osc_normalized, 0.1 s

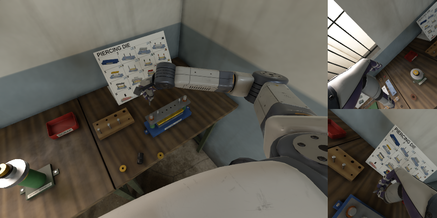R 554 -146 1005, 0 0 -100, 97 24 0, 4, tips 15 37 124, 24 55 126, 6 57 126, -10 41 59, -22 40 54. L 357 516 1379, 0 0 -100, -100 0 0, 96, tips 15 12 123, 21 -106 124, 4 -106 125, -13 -107 122, -28 -104 102. Base. Head -24 53. Camera 117 -29 1513, 55 -24 -80, -41 -91 0

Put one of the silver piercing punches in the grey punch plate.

[-0.059, -0.118, 0.029, 0.008, 0.008, 0.020, 1.00, 0.001, 0.007, -0.002, -0.003, -0.008, -0.007, 0.000, 0.000, 0.000, -0.006, 0.006, -0.009, -0.003, 0.005, -0.011, 0.000, 0.000, 0.000, 0.000, 0.000, 0.000, -1.00, 0.000, 0.000, 0.000, 0.000, 0.000, 0.000, 0.000, 0.000, 0.000, 0.000, 0.000, 0.000, 0.000, 0.000, 0.000, 0.000, 0.000, 0.000, 0.000, 0.000]
